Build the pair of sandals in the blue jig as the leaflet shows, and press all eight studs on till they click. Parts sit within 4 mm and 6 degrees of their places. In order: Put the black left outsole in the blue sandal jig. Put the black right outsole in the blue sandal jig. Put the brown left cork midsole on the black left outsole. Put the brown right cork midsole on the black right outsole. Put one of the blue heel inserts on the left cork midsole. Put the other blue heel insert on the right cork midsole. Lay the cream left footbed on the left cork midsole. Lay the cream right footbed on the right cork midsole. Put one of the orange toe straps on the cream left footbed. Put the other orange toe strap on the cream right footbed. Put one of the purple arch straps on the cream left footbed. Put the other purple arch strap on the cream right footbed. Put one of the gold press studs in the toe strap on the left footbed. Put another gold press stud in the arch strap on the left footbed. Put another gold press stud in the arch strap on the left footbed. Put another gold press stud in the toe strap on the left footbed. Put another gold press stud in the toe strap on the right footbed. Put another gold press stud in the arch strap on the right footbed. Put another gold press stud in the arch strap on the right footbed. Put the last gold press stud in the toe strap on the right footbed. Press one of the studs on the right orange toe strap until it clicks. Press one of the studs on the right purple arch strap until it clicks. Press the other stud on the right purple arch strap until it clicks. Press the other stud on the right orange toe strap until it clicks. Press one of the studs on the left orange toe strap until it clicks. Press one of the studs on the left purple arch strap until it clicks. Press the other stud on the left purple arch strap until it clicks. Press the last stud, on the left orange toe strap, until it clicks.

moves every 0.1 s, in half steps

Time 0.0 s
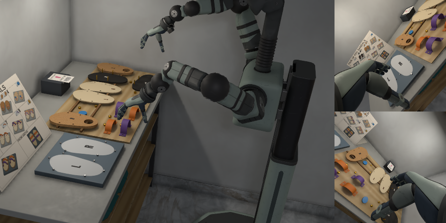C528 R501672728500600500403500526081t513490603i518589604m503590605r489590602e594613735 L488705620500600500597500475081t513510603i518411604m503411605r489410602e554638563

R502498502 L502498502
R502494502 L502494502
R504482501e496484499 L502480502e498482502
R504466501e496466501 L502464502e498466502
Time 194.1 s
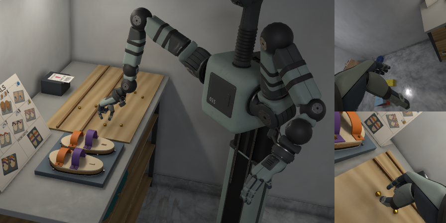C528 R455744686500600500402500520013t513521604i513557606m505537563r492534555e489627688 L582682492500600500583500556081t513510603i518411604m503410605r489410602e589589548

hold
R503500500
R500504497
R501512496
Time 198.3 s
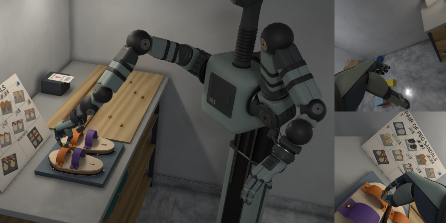C528 R425729598500600500402500520004t514528604i514550605m505538553r492536547e490629625 L582682492500600500583500556081t513510603i518411604m503410605r489410602e589589548

R479556440
R492546474
R498522493
hold
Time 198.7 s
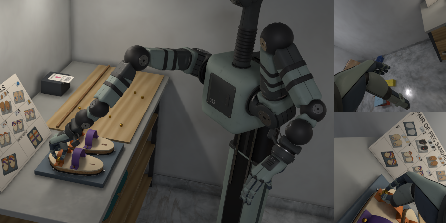C528 R423737592500600500402500520004t514528604i514550605m505538553r492536547e490641619 L582682492500600500583500556081t513510603i518411604m503410605r489410602e589589548

R502498504
hold
R500504503
R499510504
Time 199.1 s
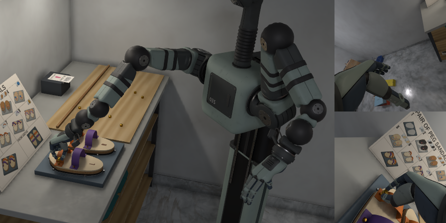C528 R423737592500600500402500519004t514528604i514550605m505538553r492536547e490641619 L582682492500600501583500556081t513510603i518411604m503410605r489410602e589589548

R498514506
R499514504
R502512504
R503510502
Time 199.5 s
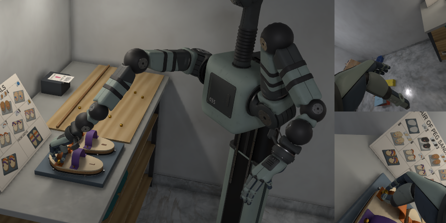C528 R422740592500600500402500520004t514528604i514550605m505538553r492536547e489644619 L582682492500600501583500556081t513510603i518411604m503410605r489410602e589589548

R502506501
hold
hold
hold
hold
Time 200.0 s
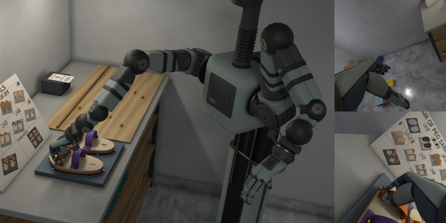C528 R422741592500600500402500519004t514528604i514550605m505538553r492536547e489645618 L582682492500600501583500556081t513510603i518411604m503410605r489410602e589589548

hold
R501500506
hold
hold
R502498504
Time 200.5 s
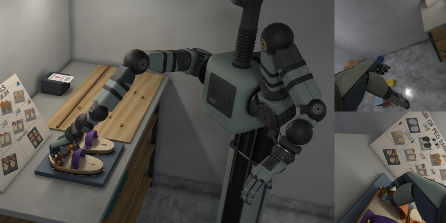C528 R422741592500600500402500519004t514528604i514550605m505538553r492536547e489645619 L582682492500600501583500556081t513510603i518411604m503410605r489410602e589589548

hold
Rt500507498i501493498
Rt500502499i500498499
Rt500499500i500501500
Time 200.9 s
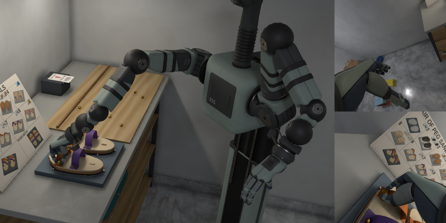C528 R422741592500600500402500519004t514528604i514550605m505538553r492536547e489645619 L582682492500600501583500556081t513510603i518411604m503410605r489410602e589589548

hold
Rt500499500i500501500
Rt500499500i500501500
Rt500497500i500503500
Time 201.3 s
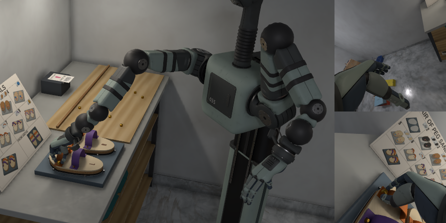C528 R422741593500600500402500520006t514526604i514552605m505538553r492536547e489645619 L582682492500600501583500556081t513510603i518411604m503410605r489410602e589589548

Rt499495500i499505500m500499502r500499503
Rt499496500i499505500m500500505r500499504
Rm500500506r500500506
R500494503t499499500m500500503r500499505
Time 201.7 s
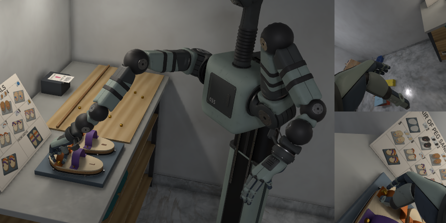C528 R422741593500600500402500520013t514522604i513557605m505538557r492535550e489645619 L582682492500600501583500556081t513510603i518411604m503410605r489410602e589589548

R504472505m500498504r500499504
R508448513502502501500m500499503r500499503
R522434541506506499500m500499503
R538434570507510498500m500500502
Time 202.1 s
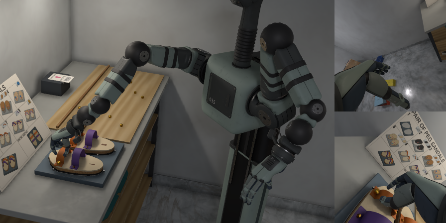C528 R423734594499600501402499520013t513522604i513558605m505536560r492534555e490635621 L582682492500600501583500556081t513510603i518411604m503410605r489410602e589589548

R550446594510514497500m500500502
R555464607511518495500
R557480611511518495500
R559490613512518497500
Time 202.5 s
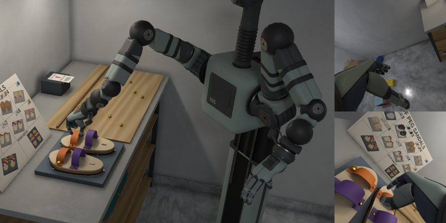C528 R436724618503600508405500533013t513521604i513558605m505536562r492534555e492620631 L583682492500600501583500556081t513510603i518411604m503410605r489410602e589589548

R560498614514518495500
R560504614512518494500
R559508613509518494500
R559512613512518494500e488496541
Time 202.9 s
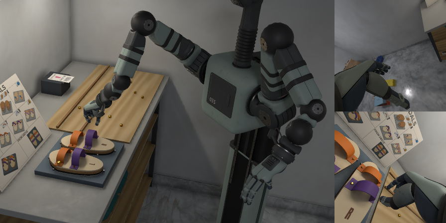C528 R449724642508598516411500545013t513521604i513558605m505536562r492534555e492615639 L582682492500600501583500556081t513510603i518411604m503410605r489410602e589589548

R559518613512518494500
R560524611510518493500
R557530609510518493500
R556536606510518493500
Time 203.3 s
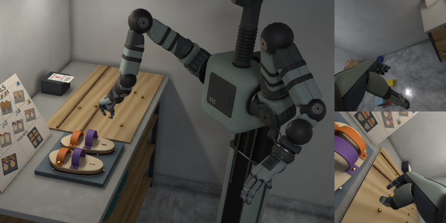C528 R461729666515596522417500556013t513521604i513558605m505536562r492534555e488617648 L582682492500600501583500556081t513510603i518411604m503410605r489410602e589589547

R554546602509516494500
R549554593508514493500
R535556568505512496500
R522552541504508498500
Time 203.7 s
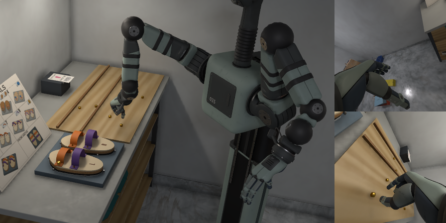C528 R471740685522594525424500565013t513521604i513558605m505536562r492534555e482627653 L582682492500600500583500556081t513510603i518411604m503410605r489410602e589589547

R511532518
R506510505
R503500500
hold
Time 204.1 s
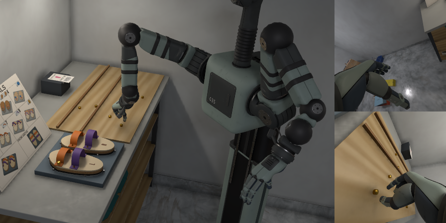C528 R473744687522594526425500566013t513521604i513558605m505536562r492534555e480632653 L582682492500600500583500556081t513510603i518411604m503410605r489410602e589589548

hold
R502504497
R502508494
R502518494
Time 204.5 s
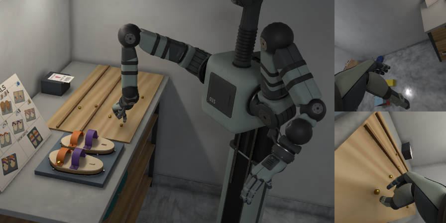C528 R473745687522594526425500566013t513521604i513558605m505536562r492534555e480633653 L582682492500600500583500556081t513510603i518411604m503410605r489410602e589589548

R502528497
R500530500499498502500
R502526501
R502514501
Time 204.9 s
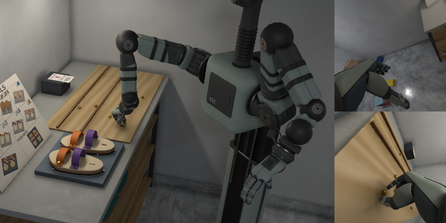C528 R473751686522594526424500565013t513521604i513558605m505536562r492534555e478639651 L582682492500600500583500556081t513510603i518411604m503410605r489410602e589589548

hold
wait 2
R502502501t500501500i500498500
R502500501t500504500i500495500
hold
